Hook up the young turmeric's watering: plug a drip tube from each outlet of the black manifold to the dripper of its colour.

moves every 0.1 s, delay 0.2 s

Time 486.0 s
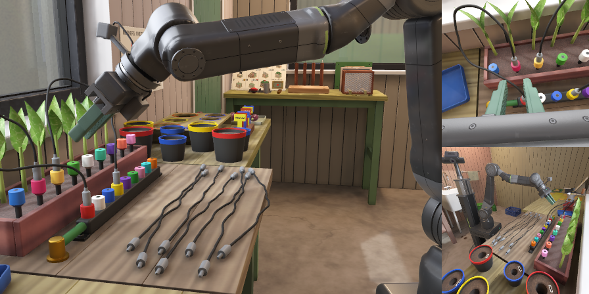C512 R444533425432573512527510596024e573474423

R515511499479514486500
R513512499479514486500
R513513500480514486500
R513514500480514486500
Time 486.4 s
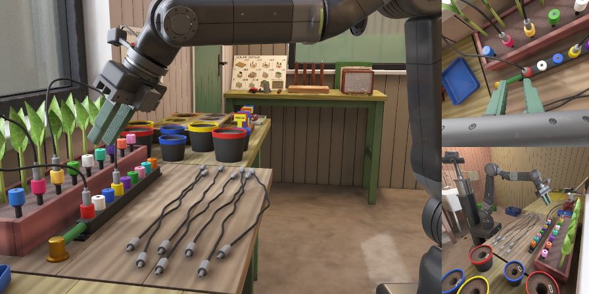C512 R450537424450587499551530581024e571474424

R512513500480514487500
R512512500480513487500
R512512500479513486500
R511512500479514486500
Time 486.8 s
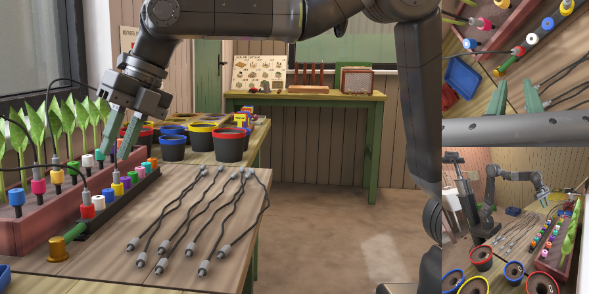C512 R455543424466592480572539557024e567476427

R512513501480514487500
R512513501480514487500
R512513501480514487500
R511513501480513487500
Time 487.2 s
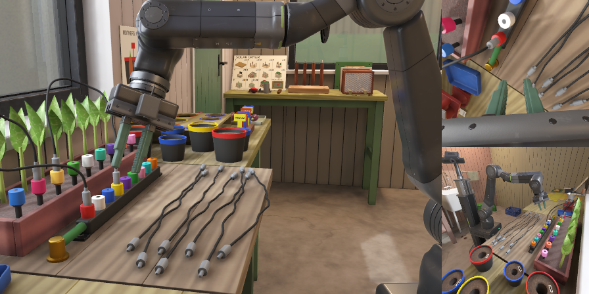C512 R460549424478588457589535527024e563478432

R510513501479513486500
R509515501479514486500
R508516500480514487500
R507517498481513488500
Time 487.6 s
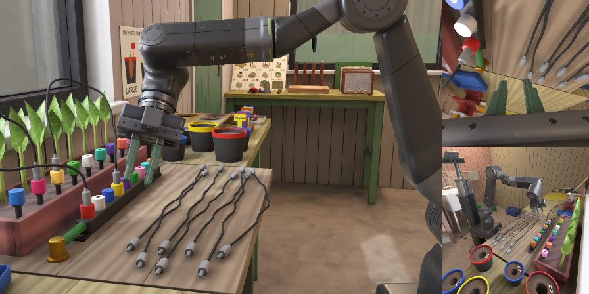C512 R464556424484575435598520498024e559480438

R505519498483511489500
R503522496489507493500
R501522494495504496500
R500513495
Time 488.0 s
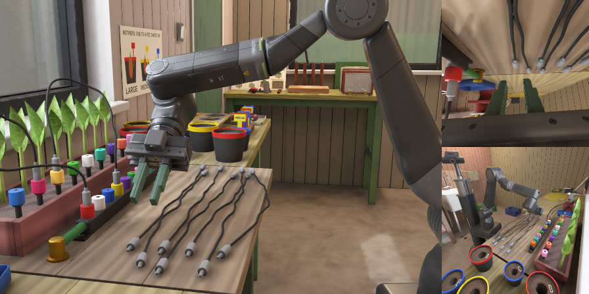C512 R466564424483560422598502480024e555483443

R501504498500500500500
hold
hold
hold
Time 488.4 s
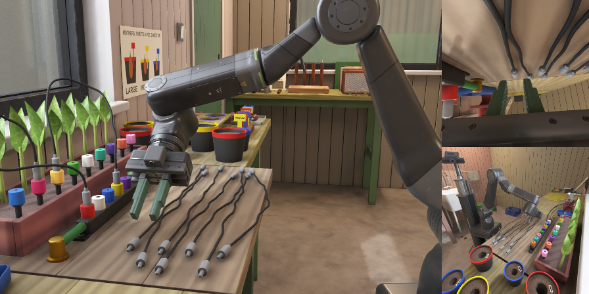C512 R466568422482559421598500478024e553484443

hold
hold
R500499499
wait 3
R499502492500499500496
R497504485
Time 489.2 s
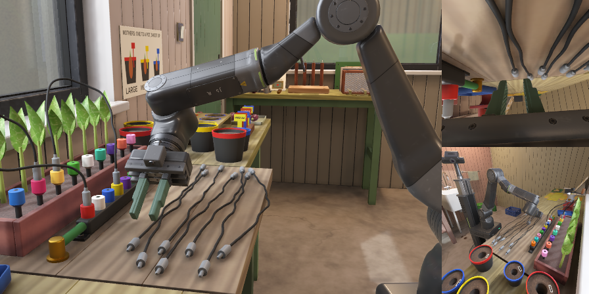C512 R466568422482559421598500478024e553484443

R495506480500499500500
R495506480500498500500
R497509484
R498511490
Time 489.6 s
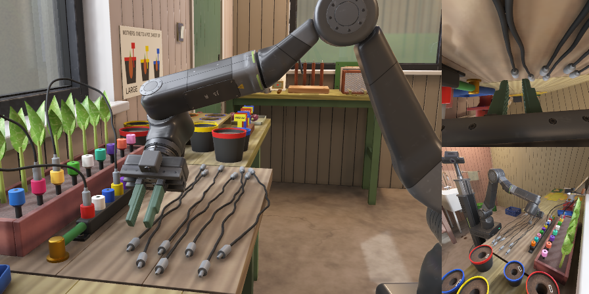C512 R464571414484559421598500481020e550486440

R500509495
R501506498
R501503500
hold
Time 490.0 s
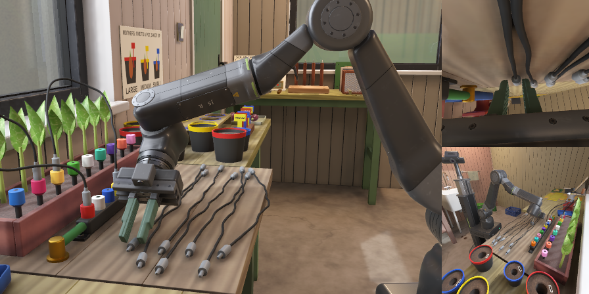C512 R463575412485559421598500481020e548487439

hold
R501500500500500500480
hold
hold
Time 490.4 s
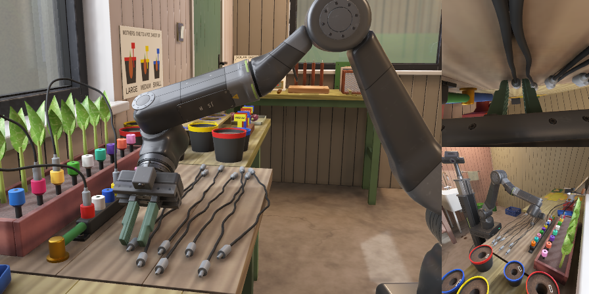C512 R463575412485559421598500481020e548487439

hold
hold
hold
R501490500502498501500
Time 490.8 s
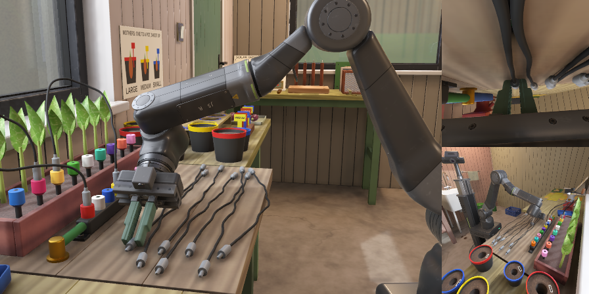C512 R463575412485559421598500481011e548487439

R501480500504496503500
R501477500509492507500
R501481501514489510500
R500484502517486511500
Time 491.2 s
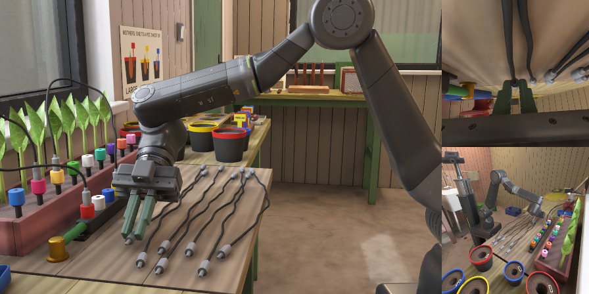C512 R463569412487564424599506488011e551485438

R500485503518484512500
R499486505518484513500
R498487507519484513500
R497488508519484513500
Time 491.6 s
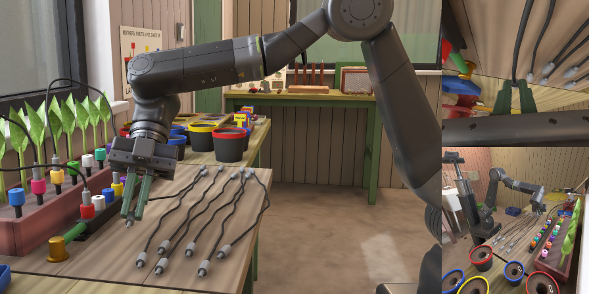C512 R463563413489578438597522511011e556482433

R497489509519485513500
R497490511519485513500
R496492511519484513500
R495492512519484513500
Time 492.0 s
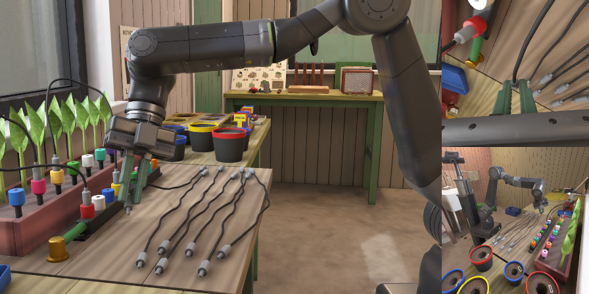C512 R461558417485590460585533541011e560479429

R495492513519484513500
R495492513518485513500
R495492513518485513500
R495492513519484513500
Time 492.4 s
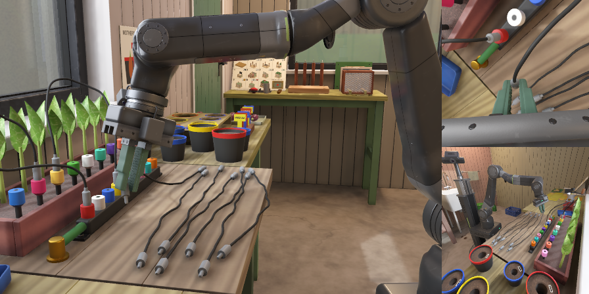C512 R458555423472595484562531572011e565477426

R494492513519484513500
R493493514519485513500
R492495515519485513500
R488498516517486512500
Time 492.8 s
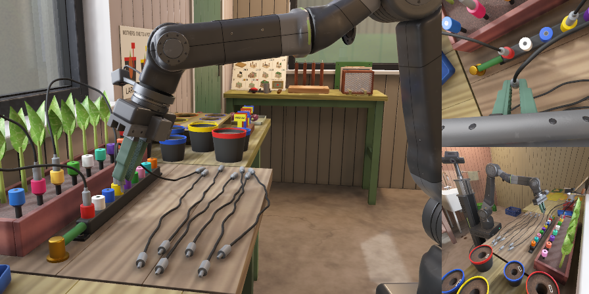C512 R455552429456590502538516591011e571475425

R485502516515487510500
R484509514509492506500
R485514510503498503500
R491510505
